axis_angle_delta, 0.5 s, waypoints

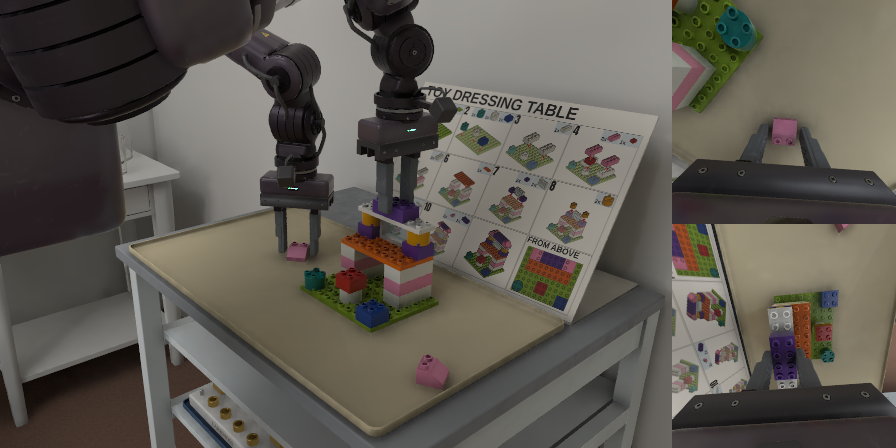R 545 -24 141, 1 0 -100, -100 4 -1, 31. L 504 156 25, 0 0 -100, -62 79 0, 42. Base. Camera -60 -610 422, 60 72 -35, 77 -64 0

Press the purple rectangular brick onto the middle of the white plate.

right position: -0.1 0.0 -0.1; rotation: -0.74 0.67 0.01 0.6; gripper: 4.2
left position: 0.0 0.0 0.0; rotation: -0.16 0.18 0.97 0.3; gripper: 0.2
base: 0.0 0.0 0.0
